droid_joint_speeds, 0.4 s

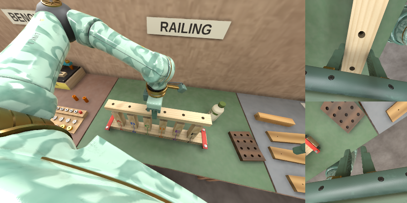R joints 97 71 -92 115 -125 109 15, 408 -348 1059, 0 0 -100, -11 -99 0, 21. L joints 111 39 -112 129 118 -87 41, 342 141 1038, -1 0 -100, -95 -30 1, 45. Torso joints 387. Base. Head 28 52. Camera 116 35 1418, 55 29 -78, 47 -88 0

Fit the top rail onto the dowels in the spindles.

[0.00, 0.00, 0.00, 0.00, 0.00, 0.00, 0.00, 0.81, -0.06, -0.01, -0.02, -0.01, -0.09, 0.03, 0.02, 0.68, 0.000, 0.000, 0.000, 0.000, 0.00, 0.00]
